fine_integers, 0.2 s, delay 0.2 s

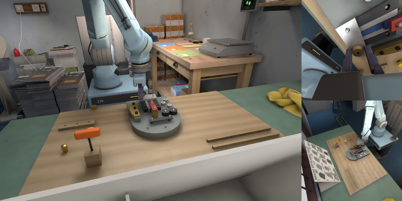R 397 142 77, -1 0 -100, 97 -24 0, 29. Camera 1021 46 349, -88 19 -44, 23 97 -4
39656,14212,7741,-24721,-19354,81,2938

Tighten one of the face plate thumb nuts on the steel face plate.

39852,12979,7783,-13890,-28108,65,2938
